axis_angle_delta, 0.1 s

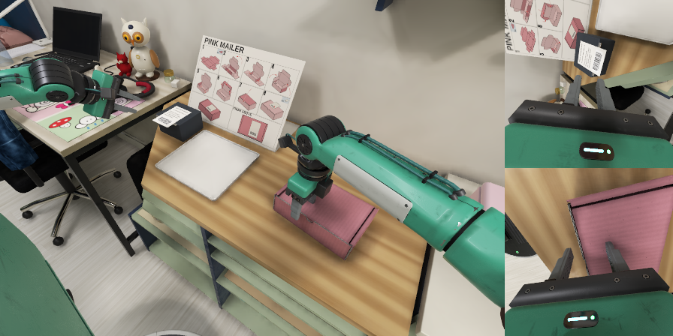R 577 -30 75, -1 0 -100, 100 -6 -1, 58. L 487 520 181, 76 8 -64, -64 -7 -77, 26. Base. Camera 201 -178 575, 55 46 -70, 65 -76 1

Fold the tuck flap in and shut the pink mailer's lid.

right position: 0.3 -0.5 0.9; rotation: -0.95 -0.32 0.00 0.3; gripper: 1.7
left position: 0.0 0.0 0.0; rotation: -0.42 -0.32 0.85 0.1
base: 0.0 0.0 0.0
